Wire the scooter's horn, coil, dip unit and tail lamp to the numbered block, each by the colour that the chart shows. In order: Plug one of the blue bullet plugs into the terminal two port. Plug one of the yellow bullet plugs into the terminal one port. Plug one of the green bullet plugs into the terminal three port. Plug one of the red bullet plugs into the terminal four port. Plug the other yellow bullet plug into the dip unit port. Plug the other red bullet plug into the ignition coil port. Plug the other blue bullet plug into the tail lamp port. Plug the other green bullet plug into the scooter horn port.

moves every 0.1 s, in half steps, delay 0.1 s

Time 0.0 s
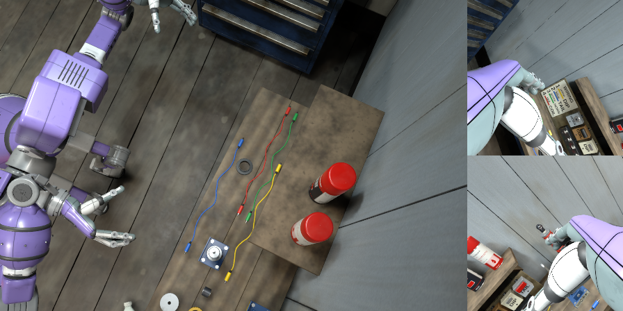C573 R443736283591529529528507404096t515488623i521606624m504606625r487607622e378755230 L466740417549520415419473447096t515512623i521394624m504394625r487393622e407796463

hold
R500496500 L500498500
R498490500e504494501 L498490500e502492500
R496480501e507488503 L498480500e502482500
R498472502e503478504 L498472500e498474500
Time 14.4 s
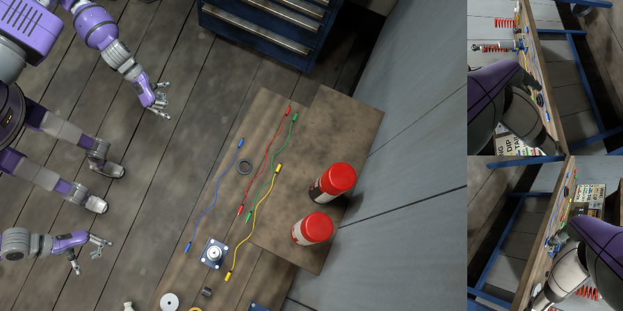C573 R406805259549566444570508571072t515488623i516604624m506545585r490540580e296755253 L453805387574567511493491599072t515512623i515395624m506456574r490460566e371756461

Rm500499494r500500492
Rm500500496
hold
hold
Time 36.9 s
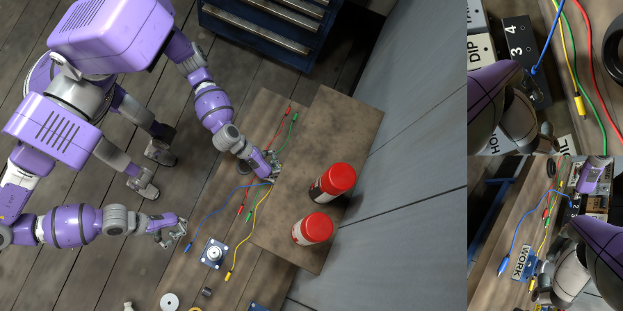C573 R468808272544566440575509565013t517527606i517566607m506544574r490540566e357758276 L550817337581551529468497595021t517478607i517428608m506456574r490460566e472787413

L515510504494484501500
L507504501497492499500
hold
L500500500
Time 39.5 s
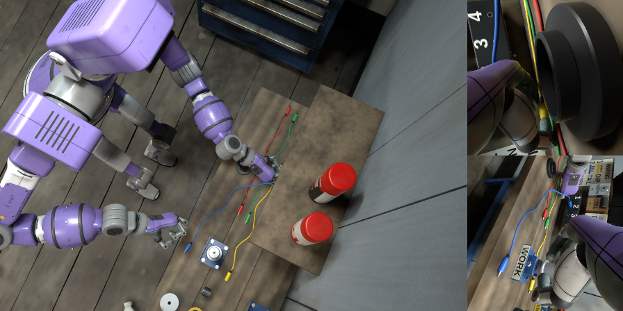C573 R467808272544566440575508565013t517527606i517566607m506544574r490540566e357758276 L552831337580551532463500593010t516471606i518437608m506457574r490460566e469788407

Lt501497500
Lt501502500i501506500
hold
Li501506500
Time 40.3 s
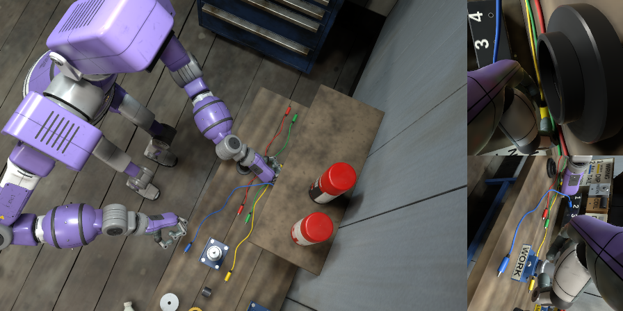C573 R467808272544566440575508565013t517527606i517566607m506544574r490540566e357758276 L552831336580551532463501593007t517472607i518443609m506457574r490460566e469788407

Lt502482492i504517488m500500497r500500497
Lt503475487i505522483
Lm500500497r500500497
Lt503477486m500500497r500500497
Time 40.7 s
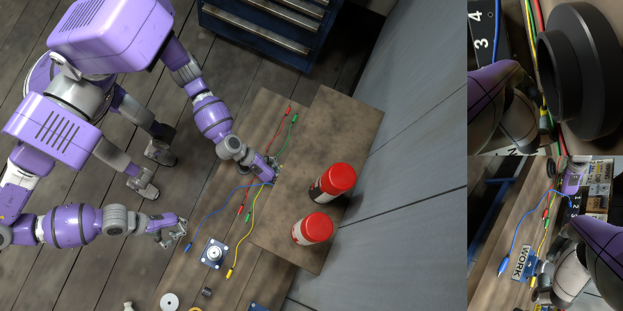C573 R467807272544566440575508565013t517527606i517566607m506544574r490540566e357758276 L552831337580551532463500593002t517468607i519445608m506456571r490460563e469788407

Li505522483m500500497
L502508504m500500497r500500497
hold
Lm500500497r500499497
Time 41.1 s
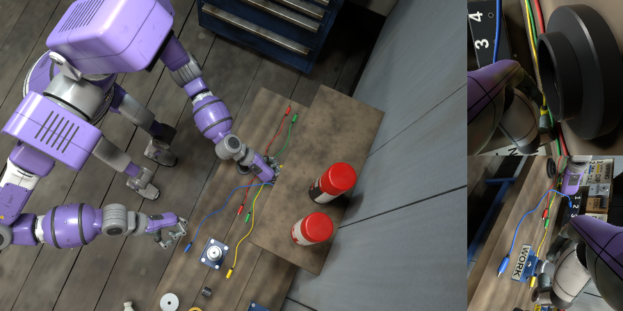C573 R467807272544566440575508565013t517527606i517566607m506544574r490540566e357758276 L552831337580551532463500593001t517467607i519445609m506456567r490460559e469788407

R505502502500502500500t500497500i500503500 L503506505
R526506508499508498500t499495500i499505500 L507498519m500500497e509498520
R549510515497514497500 L514488535500496500500m500499498r500499499
R568512524494520496500 L524480546500492500500
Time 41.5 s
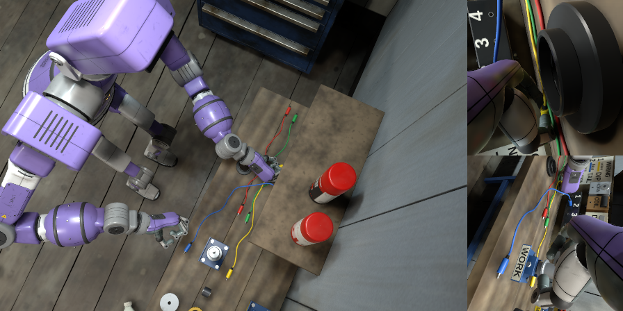C573 R471809273542566438578508562018t517524606i517570607m506544574r490540566e361766281 L552830339580551532462500593001t517466607i519444609m506456564r490459557e470788411

R580516531495522494500 L529480553500490500500t502482488i504520485m500499499r500499499
R586518533494524492500 L535484557500486500500t502486491i504516489m500499498r500499498
R588516532494524492500 L544486561500482500500t501491494i502513492
R587516531495524494500 L548486561500480500500r499499499
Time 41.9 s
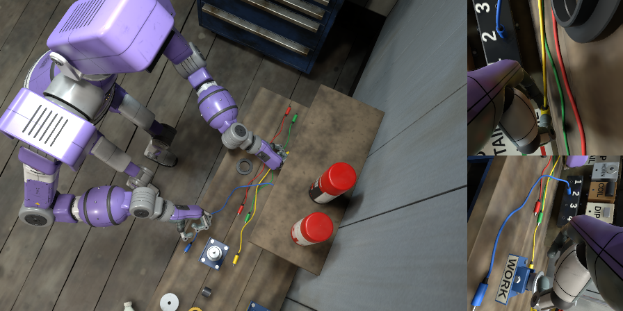C573 R488812279534561428588507547020t516523606i517571607m506544574r490540566e381786301 L559826351576552539454500589002t517466607i518445609m506455562r490457555e472787416

R585518531493524494500e596538584 L549490563502480499500
R586518533492524493500e598522556 L547492569500484500500
R585518531494524492500e597510528 L542496571500490500500
R581518529495524494500e596500517 L538498573
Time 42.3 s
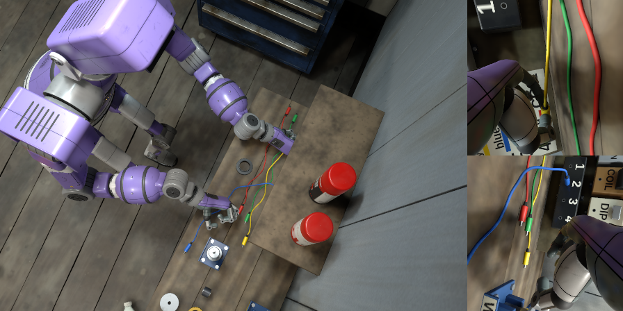C573 R507815286523556420595504530020t516523606i517571607m506544574r490540566e402792314 L569824366570552549443500582002t517466607i521445609m506455561r489457555e475785420

R579516528495522494500e596494513 L537498575500496500500m500500501r500500501
R563512522495516494500e578490506 L533498575
R544510515496512495500e557490500 L530498579500498500500
R524506509499506498500e531492497 L523494578500496500500
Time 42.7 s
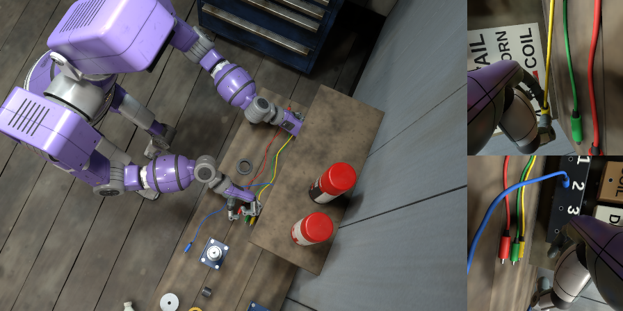C573 R522818291512552415599500515020t516523606i517571607m506544574r490540566e420790316 L577824383569551551441500581002t517466607i521445609m506455562r489457556e478781431

L517496576500496500500
L512496574500496500500
L508494575500496500500
L504494575500496500500
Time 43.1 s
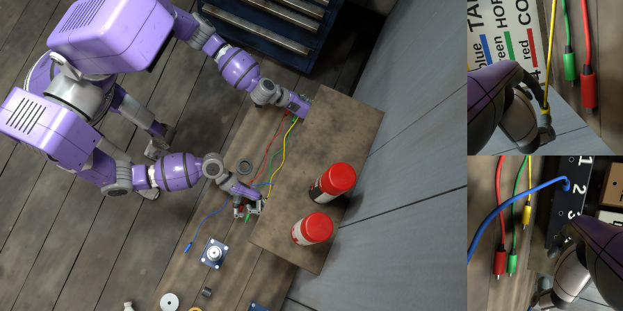C573 R524819291511552415599500513020t516523606i517571607m506544574r490540566e421790316 L581823400568552553438500579002t517466607i521445609m506455562r489457556e477778441

L501492574500496500500
L499494575500494500500e493476547
L500494571
R500500500 L501496555500496500500t502491494
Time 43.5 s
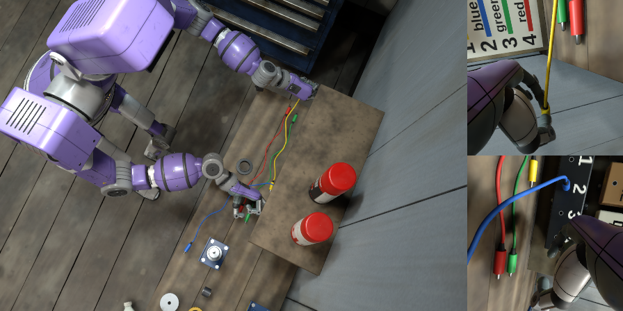C573 R524819291511552415599500513020t516523606i517571607m506544574r490540566e421790316 L581821417566551555436500577002t517466607i521445609m506455562r489457556e475773451

L501496541
L500498524
hold
hold
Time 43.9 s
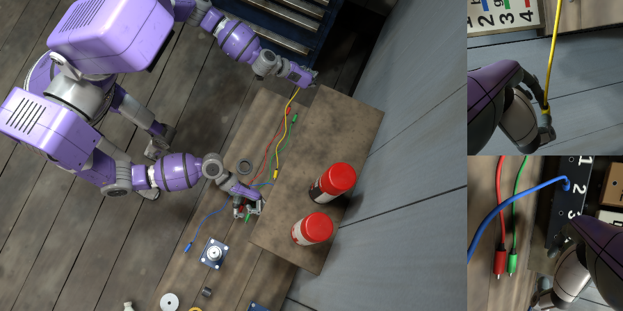C573 R524819291511552415599500513020t516523606i517571607m506544574r490540566e421790316 L581821424565552556435500576002t518466607i521445609m506455562r489457556e474771454

R498522496500498500500e497500484
R496544495500496500500e496498471
R496548495500496500500e496498478
R498540496500496500500
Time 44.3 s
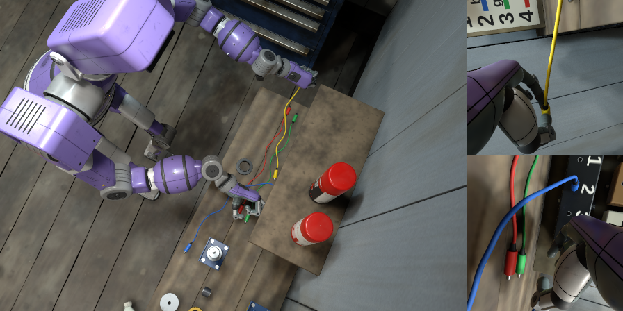C573 R523825291513552415599500515020t516523606i517571607m506544574r490540566e421790312 L581821424565552556435500576002t518466607i521445609m506455562r489457556e475771454

R499534498
R499530498
R500518500 Lt503491494
hold
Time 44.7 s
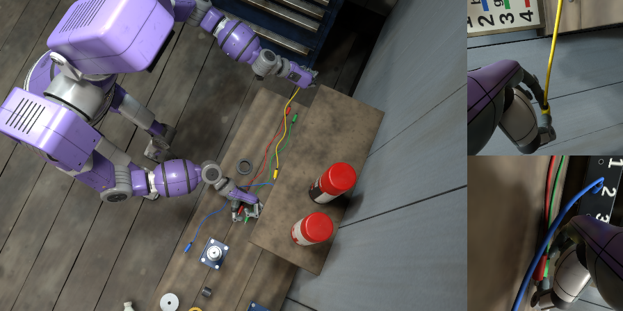C573 R523831290514551415599500516020t516523606i517571607m506544574r490540566e421789312 L581821424565552556435500576002t518466607i521445609m506455562r489457556e475771454

hold
Rt501502501i500498501 L500500500
Rt502504500i501496500
Ri501495500
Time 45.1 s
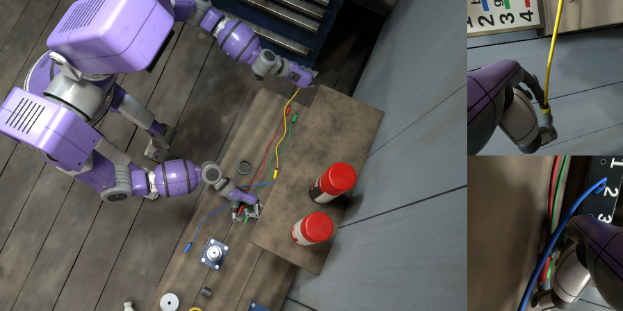C573 R523831290514552415599500517019t516523606i517571608m506544574r490540566e421789312 L581821424565551556435500576002t519467607i521445609m506455562r489457556e474771454

R498504501t502504500i501495500
Ri500495500
Ri500495500
Rt501502500i501495500
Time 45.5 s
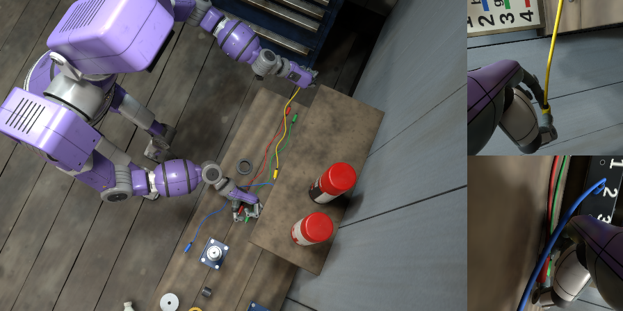C573 R523831290514552416599500517014t516527606i517567608m506544574r490540566e421789312 L581821424565551556435500576002t519467607i521445609m506455562r489457556e475771454

Rt501503500i501494500
Rt501504500
Ri501494499
Rt501503500i501494499
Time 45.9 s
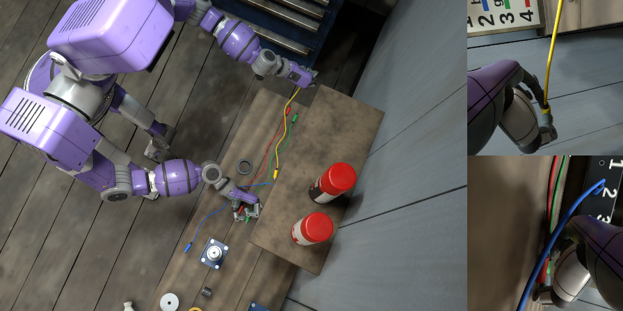C573 R524831291514552416599500517009t517530606i518563609m506544574r490540566e421789312 L581821424565552556435500576002t519467607i521445609m506455562r489457556e475771454

Rt501503500i501494499
Rt501503500i501494499
Ri500499499
Rt502506496i502492495m500500499r500500499
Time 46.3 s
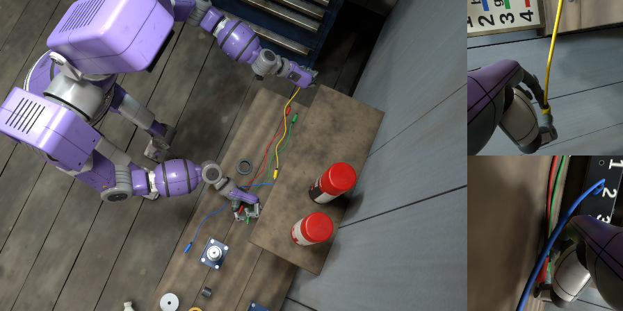C573 R524831291514552416599500517004t517533607i518559608m506544574r490540566e421789312 L581821424565551556435500576002t519467607i521445609m506455562r489457556e475771454

Rt502515491i503484490m500500497r500500497
Rt503520487i504479486
Ri504481488m500500497r500500497
Rt503521487i503480487m500500497r500500497
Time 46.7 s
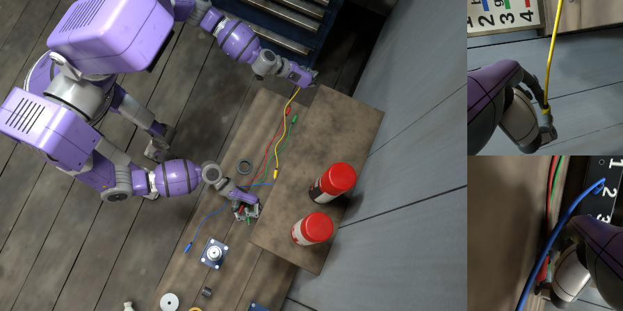C573 R524831290514552416599500516001t517534606i520557607m506544572r490540563e421789312 L581821424565551556435500576002t519467607i521445609m506455562r489457556e475771454

Rm500500497r500500497
Rt504521486m500500497r500500497
Rm500500497r500501497
hold
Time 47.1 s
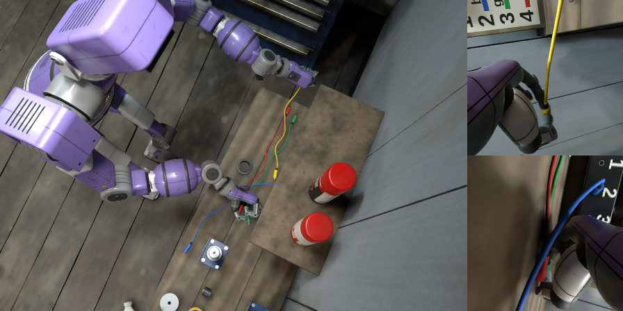C573 R524831291514552416599500517001t517535606i519557607m506544568r490540560e421789312 L581821424565551556435500576002t519467607i521445609m506455562r489457556e475771454

R497502499m500500497r500501498
R499482503
R503460507500498500500i504479486m500501497r500501498
R508452512503492497500t502518488i503483489e494496477
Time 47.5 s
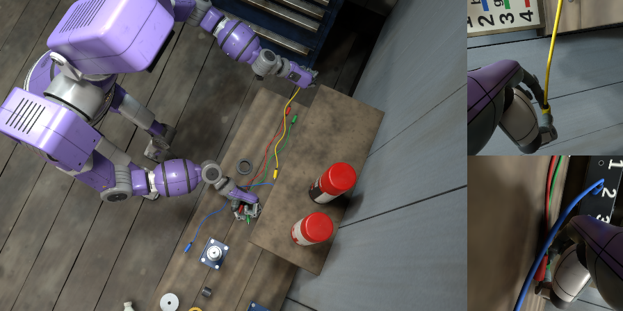C573 R524828291514552416599500517001t518535607i519557607m506544564r490541557e421790312 L581821424565552556435500576002t519467607i521445609m506455562r489457556e475771454

R508458516504482494500t502514491i503487492m500501498r500501498e491494456 Lt501491495i500513491
R509470516507474490500t501511493i501490494m500501498e482492451
R512482516508470488500t502513491i503488493m500501499r500501499e477494455
R512486516508466488500t502516489i503486491e477492455
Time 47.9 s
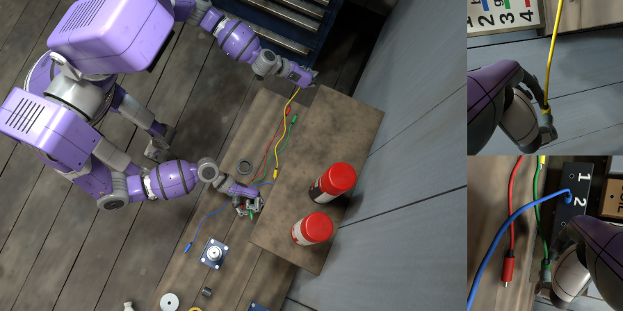C573 R526820295529554421595494531002t518534607i518557608m506545562r490543555e417788302 L581821424565551556435500576002t519467607i521445609m506455562r489457556e475771454

R512486516508466490500t503518488i504484490m500500501
R512486516510466489500t503520486i504482488r500500501
R512486516509466487500t502518488i503484490
R512486516509466487500t503520486i504482488
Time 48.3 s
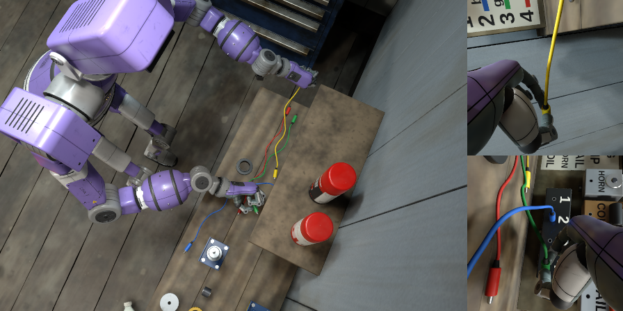C573 R530818299553555435583483553002t518534606i519557608m506545562r490543555e414786293 L581821424565551556435500576002t519467607i521445609m506455562r489457556e475771454

R514488516509466487500t503522484i504480486
R513488514509466487500
R511488515508466490500
R513488514508466490500
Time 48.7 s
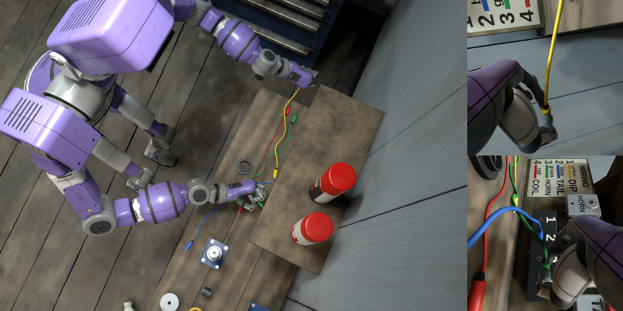C573 R533815303572552454565472571002t518535606i519557608m506546562r490543556e414781284 L581821424565551556435500576002t519467607i521445609m506455562r489457556e474771454

R515488513509466487500t503520486i504482488
R512488512508468490500t503522484i504480486
R512490512507472490500t503520485i504481487
R510492507506478493500t502517488i503484490r500500499
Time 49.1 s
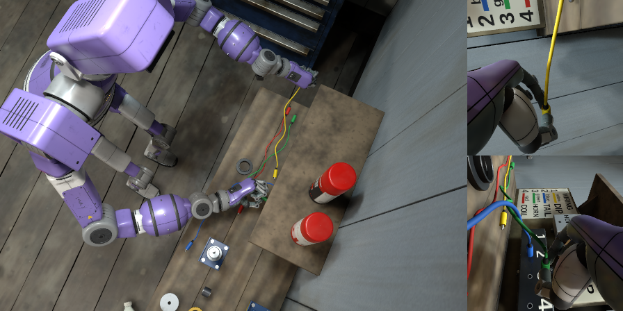C573 R536811307585548476544463582002t518535607i519557608m506546562r490543556e417777279 L581821424565551556435500576002t519467607i521445609m506455562r489457556e474771454

R505496506505484496500t502516489i503485491
Rt501511492i502489494m500500499r500501499
R501498502502498499500t501510494i501491495
hold
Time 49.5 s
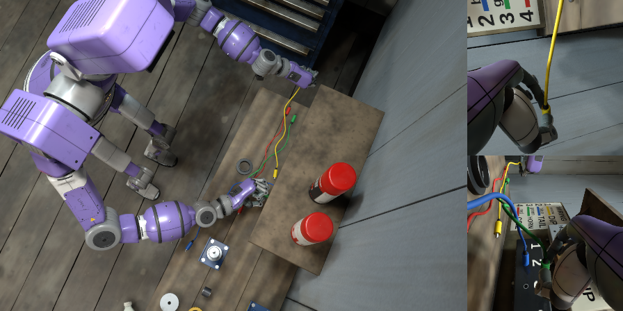C573 R537811309588545486535460585002t518535606i520557608m506546562r490544555e419776278 L581821424565551556435500576002t519467607i521445609m506455562r489457556e474771454

Rm500500501r500500501
hold
hold
R505520497
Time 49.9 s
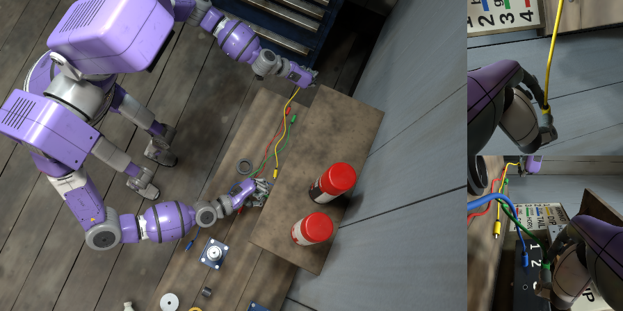C573 R538811309588545486534459585002t517534606i518557608m506545563r490544555e419776278 L581821424565552556435500576002t519467607i521445609m506455562r489457556e474771454

R511540495
R513538494
R513524494
R509512496
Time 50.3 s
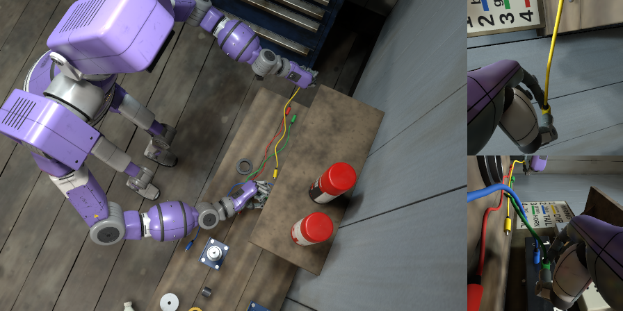C573 R540817308588545486534459585002t517534606i518557608m506546563r490544556e422778283 L581821424565552556435500576002t519467607i521445609m506455562r489457556e474771454

R507504497
R515500493
R522500490
R516500492
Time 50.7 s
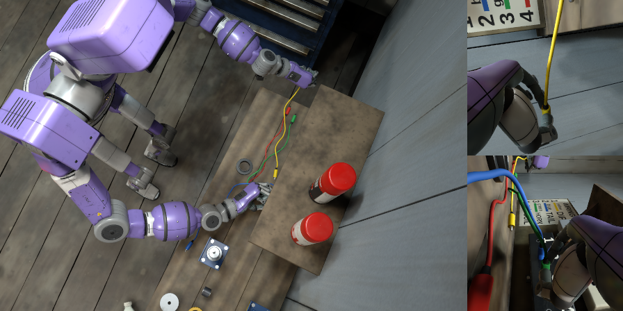C573 R543818306588545486534459585002t517534606i518557608m506546563r490544556e425778283 L581821424565551556435500576002t519467607i521445609m506455562r489457556e474771454

hold
Rt502512492i502489494r500499500
Rt502515491i503487493
Rt502518488i503484490
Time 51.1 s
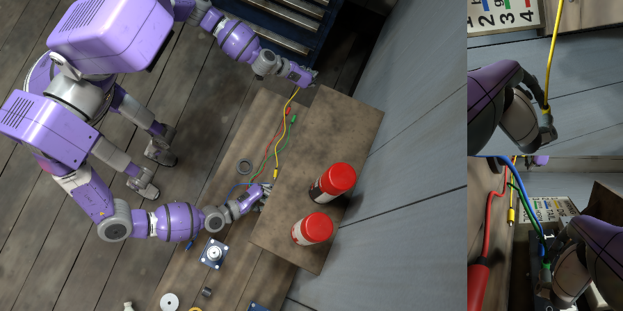C573 R544818306588545486534459585002t518534606i518557608m506546563r490543556e426777283 L581821424565551556435500576002t519467607i521445609m506455562r489457556e474771454

R505500496t502520487i504482489
R506502495t503522485i505480487
R508502494i504480486
R510500493
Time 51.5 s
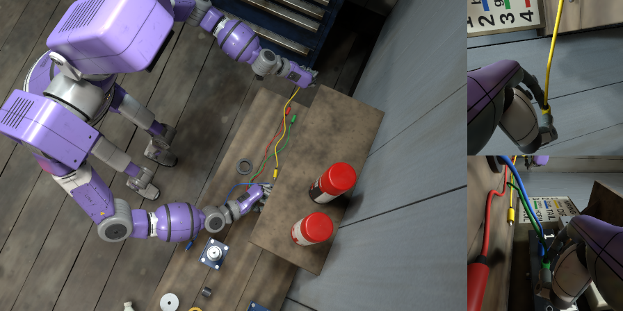C573 R544818306588545486534459585002t518535606i518557608m506546563r490543556e427777284 L581821424565551556435500576002t519467607i521445609m506455562r489457556e474771454

hold
R510500493503500501500
R509500491513500494500
R509500491522500490500
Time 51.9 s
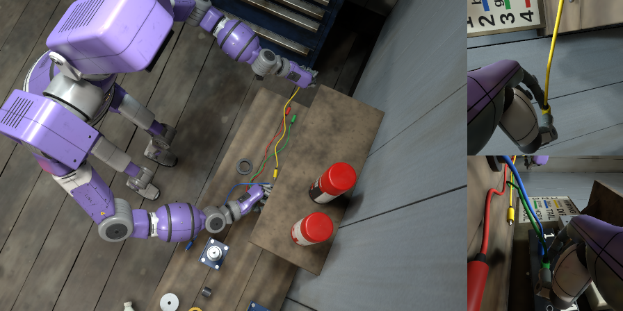C573 R544818306588545488534457584002t519535606i519557608m506546563r490543556e427778285 L581820424565551556435500576002t519467607i521445609m506455562r489457556e474771454

R510502493507500497500
R511500495484502508500
R511498495471502513500
R511498495471500513500
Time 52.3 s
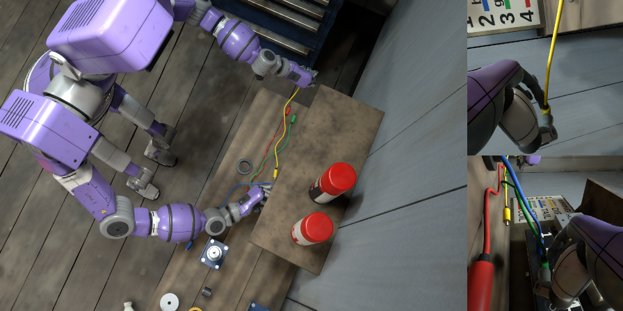C573 R545818305588546487534458584002t519535606i519557608m506546563r490543556e428776283 L581820424565551556435500576002t519467607i521445609m506455562r489457556e474771454

R510500493493500503500
R509500491518500492500
R507502492531500486500
R507502492529502487500
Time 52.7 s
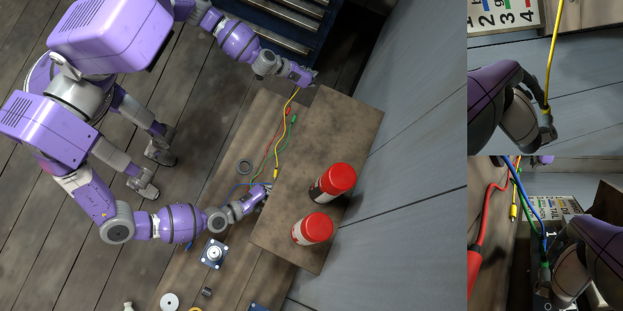C573 R545818305588545488533457584001t519535606i519557608m506546563r490543556e428778285 L581821424565551556435500576002t519467607i521445609m506455562r489457556e475771454

R506502495505502497500
R507500497480500509500
R508500498469500514500
R508500498471502513500
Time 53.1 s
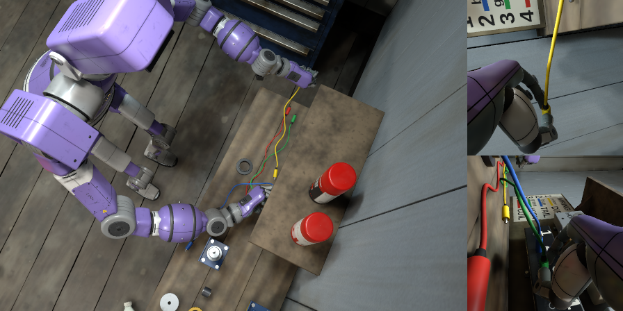C573 R546818305588546487534459585001t519535606i519557608m506546563r490543556e429776283 L581820424565551556435500576002t519467607i521445609m506455562r489457556e475771454

R509500496493500503500
R507502492515500493500
R508502494515502493500
R506502495
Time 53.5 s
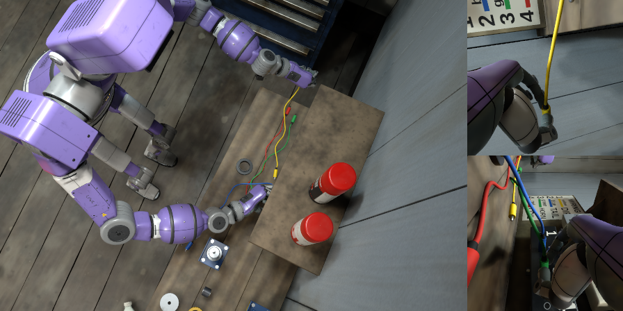C573 R546818305588546486534460585001t519535605i519557608m506546563r490543556e428776283 L581821424565551556435500576002t519467607i521445609m506455562r489457556e474771454

R504502498t501521486
R498502501
R495502503
R495502503t500519487i504480486
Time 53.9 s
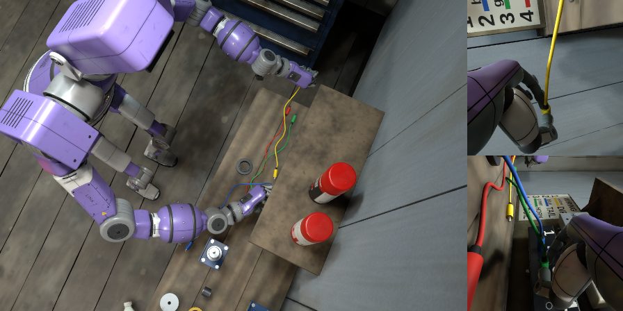C573 R545818305588546486535459585001t519535606i518557608m506546563r490543556e428777283 L581821424565551556435500576002t519467607i521445609m506455562r489457556e475771454

R495502503
Rt502520486i505479484
Rt502523484i505476482
hold
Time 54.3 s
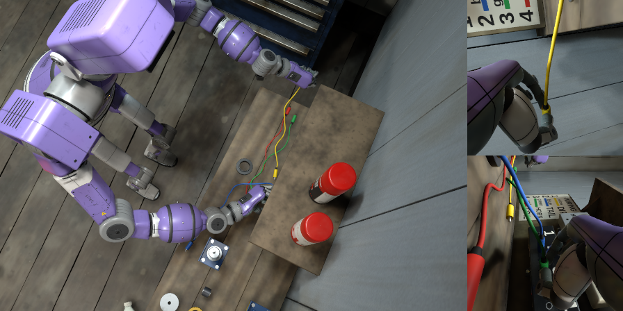C573 R545818305588546486535459585001t517536606i518557609m506546563r490543556e427777283 L581821424565552556435500576002t519467607i521445609m506455562r489457556e475771454

hold
R498502501
R500502500t502518489i504481487
Rt501507497i501493496
Rt500499500i500501500
Rt500498500
Rt500498500i500502500
Rt501497500i500502500
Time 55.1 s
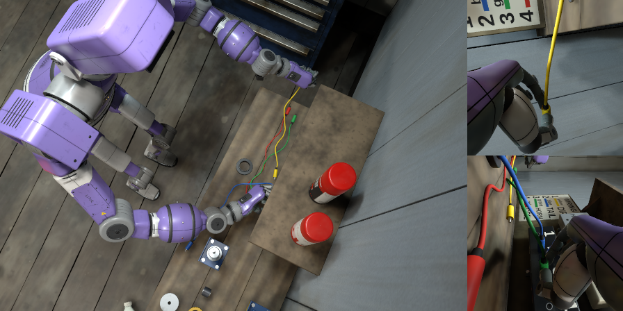C573 R545818305588546486535459585003t516534606i518558610m506546563r490543556e427777283 L581821424565552556435500576002t519467607i521445609m506455562r489457556e474771454

Rt500495500i499507499m500499502r500499502
Rt500492501i499510498m500499505r500499505
Rt500495500i499507498m500500506r500497506
Ri500502499m500500506r500498506
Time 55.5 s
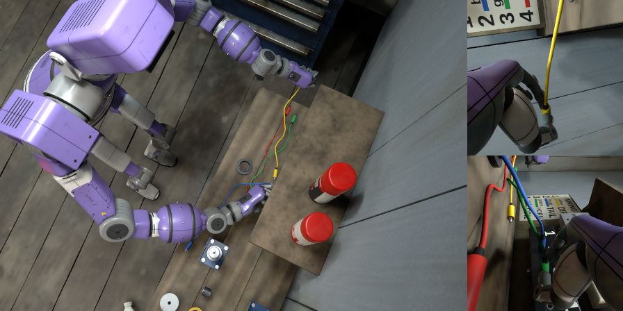C573 R545818305588546486535459585013t517528607i517567608m506544566r490542559e427777283 L581821424565552556435500576002t519467607i521445609m506455562r489457556e474771454

Rm500500505r500499505
Rm500499505r500500504
Rt500501500
hold
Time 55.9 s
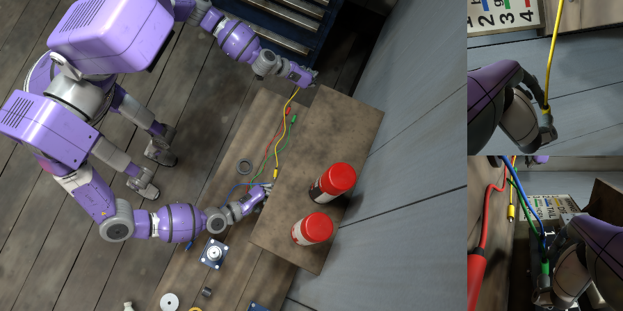C573 R545818305588546486535459585014t517527606i517567608m506544573r490540565e427777283 L581821424565551556435500576002t519467607i521445609m506455562r489457556e474771454

hold
R484486508
R469472514
R462472513498506501500
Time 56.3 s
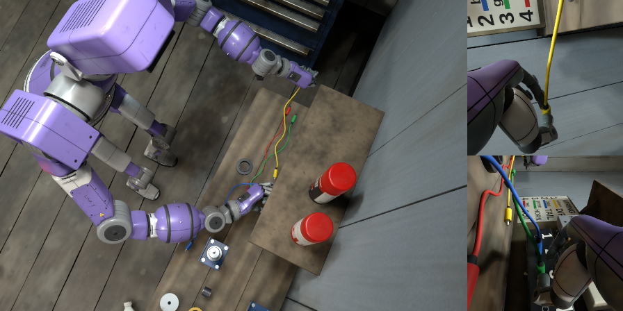C573 R542815307588546486535460585013t517527606i518567608m506544574r490540566e423777281 L581821424565551556435500576002t519467607i521445609m506455562r489457556e475771454

R463478510497516503500
R471488504497524508500
R479498498495530509500
R484504494493534510500
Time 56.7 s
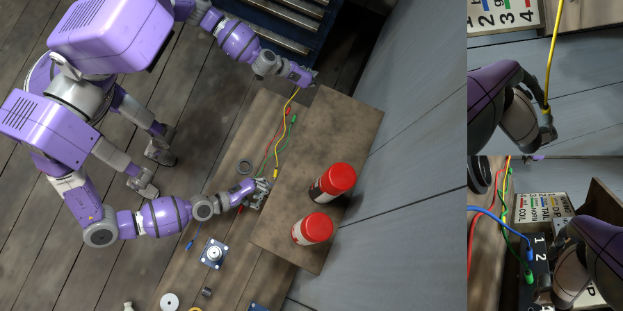C573 R535812307582550471550464578013t517528606i518567608m506544574r490540566e415779281 L581821424565551556435500576002t519467607i521445609m506455562r489457556e474771454

R484504494493534510500
R484504494493534510500e489520534
R482506495494536511500e493522538
R484504494494536511500
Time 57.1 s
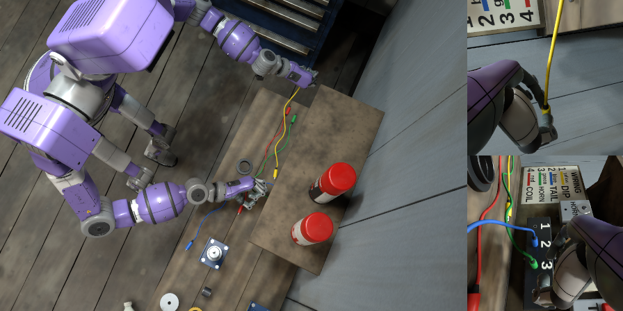C573 R531814305567554449572472564013t517528606i518567608m506544574r490540566e412784288 L581821424565552556435500576002t519467607i521445609m506455562r489457556e474771454

R484506494494536511500
R484504494493534510500
R484506494493534510500
R482508495492536512500
